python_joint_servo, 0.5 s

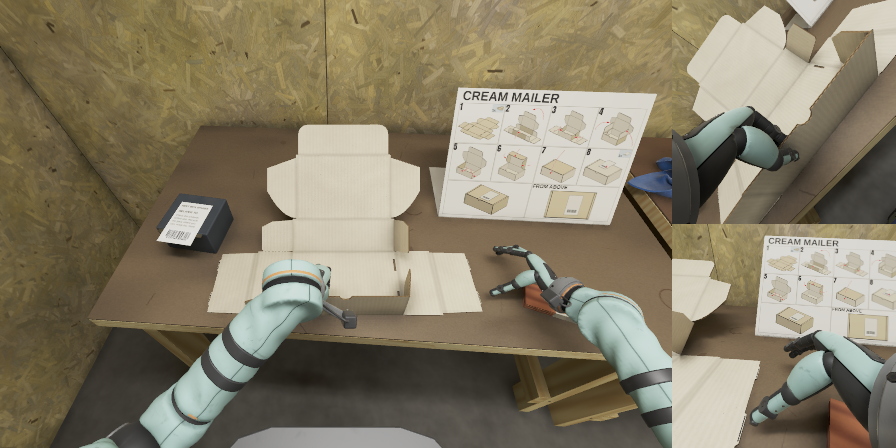R joints -3 40 -1 99 73 -35 32, 467 -337 819, 33 62 -71, 93 -33 14, 81, tips 13 -11 103, 18 89 104, 3 89 105. L joints 20 7 -38 115 35 -116 74, 390 27 837, -9 -1 -100, -98 16 8, 0, tips 14 -31 104, 18 -41 105, 5 -40 102. Torso joints 270. Base. Head 0 45. Camera 120 -1 1393, 64 0 -77, 0 -100 0
right.servo_j([-0.047, 0.696, -0.020, 1.729, 1.277, -0.608, 0.560])
right.gripper.move(0.081)
right.move_thumb(0.013, -0.011, 0.103)
right.move_index(0.018, 0.089, 0.104)
right.move_middle(0.003, 0.089, 0.105)
left.servo_j([0.346, 0.125, -0.656, 2.012, 0.612, -2.018, 1.293])
left.gripper.move(0.000)
left.move_thumb(0.014, -0.031, 0.104)
left.move_index(0.018, -0.041, 0.105)
left.move_middle(0.005, -0.040, 0.102)
torso.move(0.270)
base.move(0.000, 0.000, 0.000)
head.move(0.002, 0.786)

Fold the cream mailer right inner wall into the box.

right.servo_j([-0.039, 0.697, -0.031, 1.708, 1.313, -0.577, 0.500])
right.move_index(0.018, 0.089, 0.105)
right.move_middle(0.003, 0.090, 0.105)
left.servo_j([0.345, 0.167, -0.708, 2.027, 0.561, -1.966, 1.317])
left.move_thumb(0.017, -0.064, 0.087)
left.move_index(0.015, -0.019, 0.092)
left.move_middle(0.004, -0.035, 0.099)
torso.move(0.269)
